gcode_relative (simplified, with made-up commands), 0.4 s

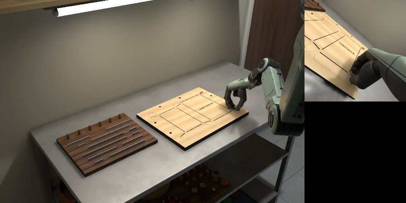R 519 -259 37, 0 0 -100, 99 12 0, 16, tips 19 38 148, 31 73 149, 9 73 149, -13 49 74. Camera -299 771 798, 71 -49 -50, -57 -82 -1

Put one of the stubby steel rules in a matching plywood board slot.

G91 G1 X2.9 Y11.4 Z26.4 A0.0 B0.0 C0.0 S16.8
M100 (thumb) -0.1 3.1 1.2
M100 (index) 0.0 -0.4 0.9
M100 (middle) 0.0 0.1 1.1
M100 (ring) -0.2 -0.6 2.7
